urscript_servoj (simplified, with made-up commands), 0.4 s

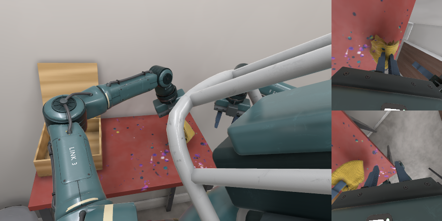R joints 101 39 -89 92 -82 97 -103, 492 -179 130, 1 0 -100, -40 -92 -1, 45. L joints 100 20 -94 77 112 -70 59, 528 -16 124, 3 -42 -91, 6 -90 42, 10. Torso joints 274. Base. Camera -80 198 631, 79 -21 -58, -18 -98 11
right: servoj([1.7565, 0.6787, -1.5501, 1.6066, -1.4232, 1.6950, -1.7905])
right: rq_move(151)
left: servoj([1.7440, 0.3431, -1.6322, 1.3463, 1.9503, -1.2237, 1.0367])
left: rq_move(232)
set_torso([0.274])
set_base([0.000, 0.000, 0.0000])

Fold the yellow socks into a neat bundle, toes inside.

right: servoj([1.7578, 0.6788, -1.5493, 1.6058, -1.4220, 1.6967, -1.7910])
left: servoj([1.6993, 0.4876, -1.6740, 1.4540, 1.9308, -1.1685, 0.9781])
left: rq_move(242)
set_torso([0.273])
